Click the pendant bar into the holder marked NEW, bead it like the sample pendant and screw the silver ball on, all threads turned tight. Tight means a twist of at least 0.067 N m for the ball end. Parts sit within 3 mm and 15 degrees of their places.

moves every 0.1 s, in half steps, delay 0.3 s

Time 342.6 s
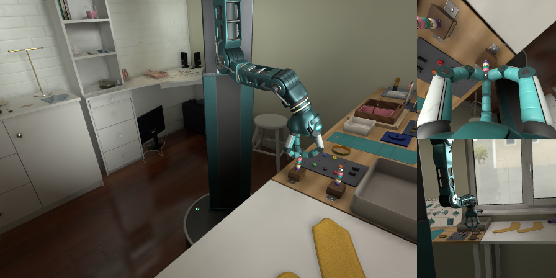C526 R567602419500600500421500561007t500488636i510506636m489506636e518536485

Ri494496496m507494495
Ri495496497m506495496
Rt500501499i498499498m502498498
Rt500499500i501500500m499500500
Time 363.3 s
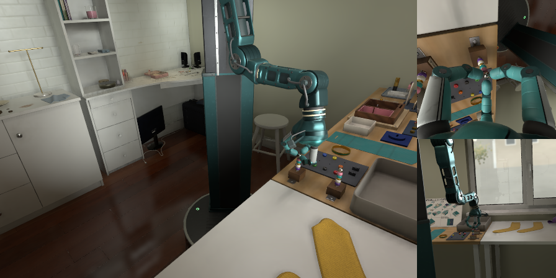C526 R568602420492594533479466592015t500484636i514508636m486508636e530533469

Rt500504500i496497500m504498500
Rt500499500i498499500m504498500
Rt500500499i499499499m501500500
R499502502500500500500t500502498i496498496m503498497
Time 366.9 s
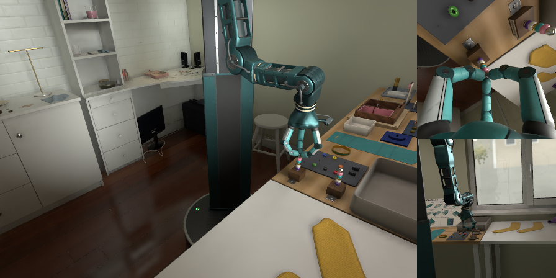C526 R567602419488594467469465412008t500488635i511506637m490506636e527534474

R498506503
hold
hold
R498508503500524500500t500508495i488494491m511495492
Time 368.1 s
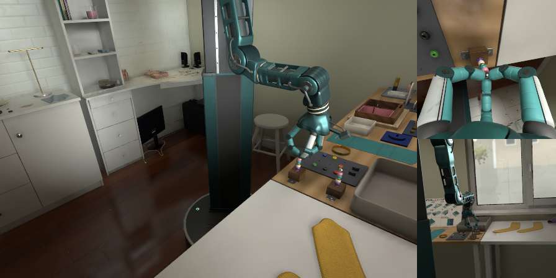C526 R567602419466594493408466481008t500488635i511506637m490506636e529533471

R497506501500556500500i482491485m517492487
R497506501500556500500i482491485m517492486
R497506501500556500500i482491485m517491486
R497506501500558500500i482491485m517491485
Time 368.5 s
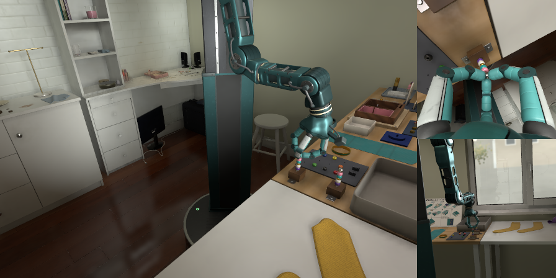C526 R567602419466594505407466515007t500489635i511506636m490506636e530533470

R496506502500554500500i482492485m517491485
R498506503500534500500i482492486m518491485
R498506503i482492486m518491485
Ri482492486m518491485
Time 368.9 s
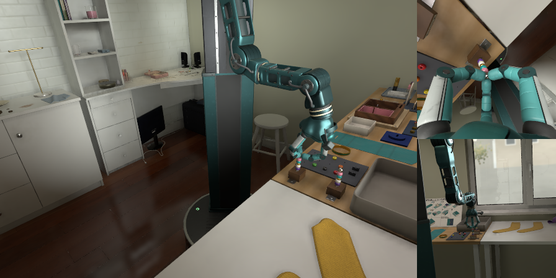C526 R567603419473594520424466556007t500489635i511506636m489506637e530533470

Ri482492485m518491484
Rt500509494i486494490m514493489
Rt500503498i495498497m505497497
Rt500499500i501500500m499500500
Rt500498500
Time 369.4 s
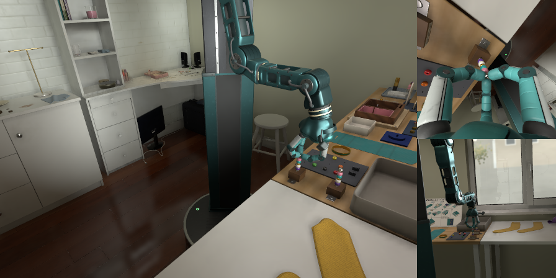C526 R567603419475594522429467563007t500489635i511506636m489506637e530533470

Rt500497500i502501500m498501500
Rt500498500
hold
R500496500
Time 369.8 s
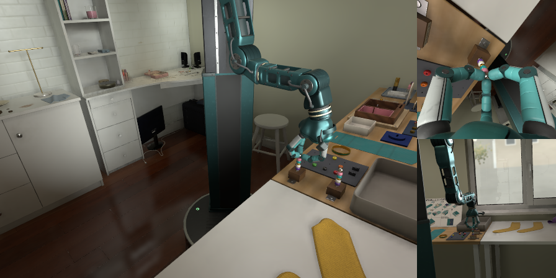C526 R567603420475594522430466563009t500487635i512507636m489507637e530533470

R501492498t500502501i498499500m503498499
R501494498t500504501i496498500m505497499
Rt500504501i496498500m505497500
Rt500499500i496498500m502499500
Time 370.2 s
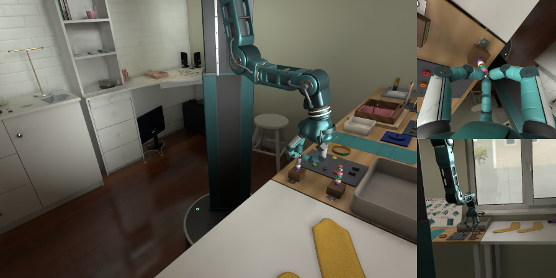C526 R567603420475594522430466563012t500486635i513507636m487507637e530533470

R497500501t500502498i497498498m503498497
Rt500506495i493496493m508495493
Rt500508495i491495492m510494492
Rt500509494i490494491m511494491
hold
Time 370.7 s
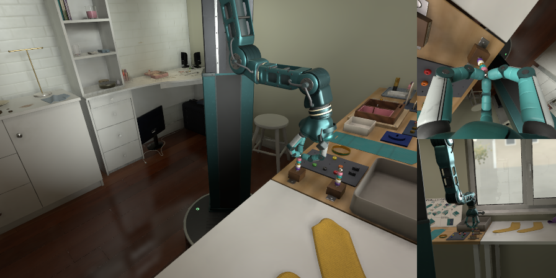C526 R567602420475594522430466563007t500487637i510506637m490506637e530533470

hold
R500498500
R500496500i489493491m512493490
Rt500510493i487493489m513492489
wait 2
R500498500t500505497i493496495m507496495
R500500500t500501500i499500500m501500500
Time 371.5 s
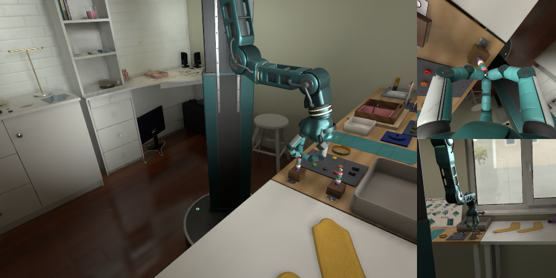C526 R567602420475594522430466563007t500487637i510506637m490506637e530533470

Rt500499500i501500500m499500500
Rt500498500i502501500m498501500
Rt500497500i503502500m497502500
Rt500496500i504502500m496503500
Rt500496500i504503500m495503500
Ri503502499m497502499
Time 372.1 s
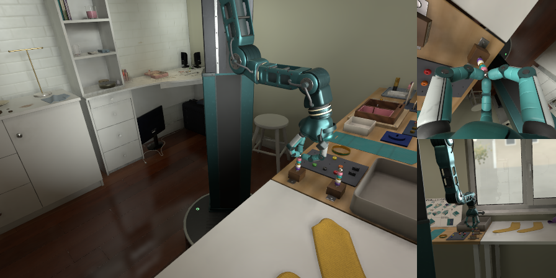C526 R567602420475594522430466563010t500486637i511507637m489506637e530533470

hold
Rt500499500i502501500m499501500
Rt500497500i503502500m497502500
hold
hold
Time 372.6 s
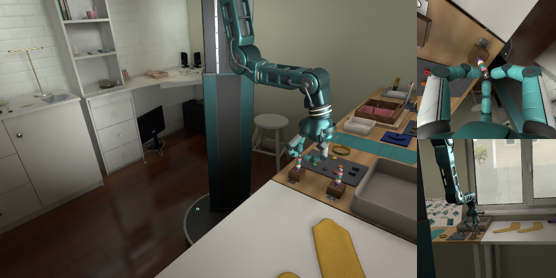C526 R567602420475594522430466563020t500482637i516509636m484509637e530533470

hold
hold
Rt500498500i502501500m498501500
hold
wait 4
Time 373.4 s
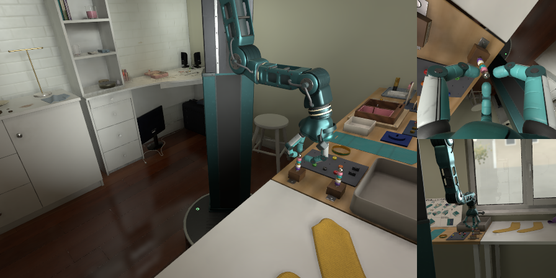C526 R567602420475594522430466563029t500477637i520512637m480512637e530533470

R499480502
R495460504
R488448516
R479444529
R470442540502500501500
R467444545
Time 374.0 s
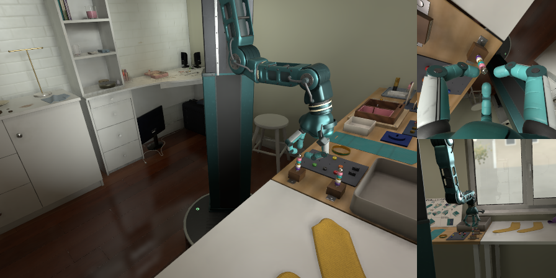C526 R567599420475594522430466563030t500477637i520512637m480512637e529533471

R470452540
R479466529
R489482514
hold
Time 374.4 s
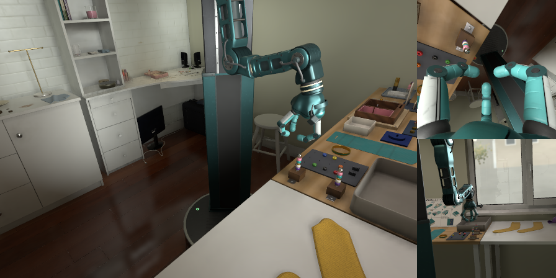C526 R561585428475594522430467563030t500477637i521512637m480512637e523535478

hold
hold
hold
hold
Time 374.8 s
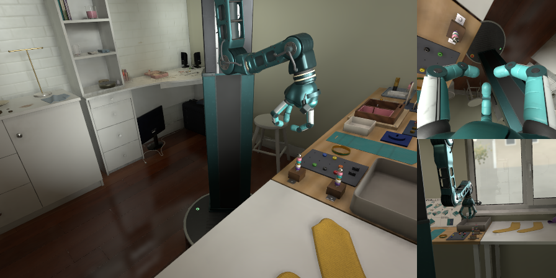C526 R558580432475594522430466563030t500477637i521512637m480512637e521535481

hold
hold
hold
hold
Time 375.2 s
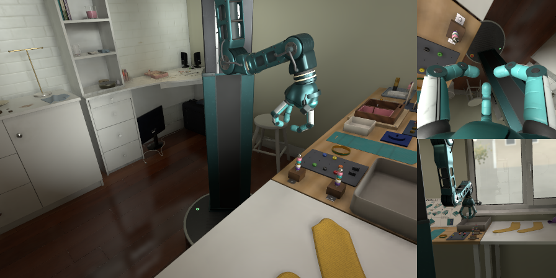C526 R558580432474594523430466563030t500477637i521512637m480512637e521535481

hold
hold
hold
hold
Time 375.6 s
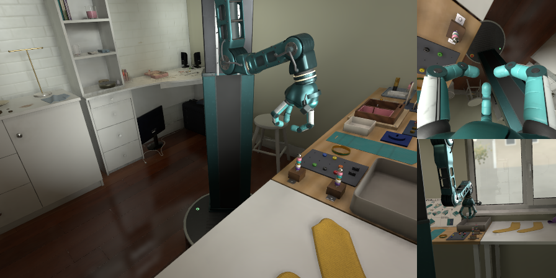C526 R558580431474594523430466563030t500477637i521512637m480512637e521535481

hold
hold
hold
hold
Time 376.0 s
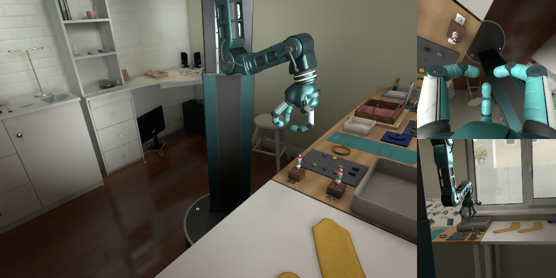C526 R558580431474594523430466563030t500477637i521512637m480512637e521535481

done
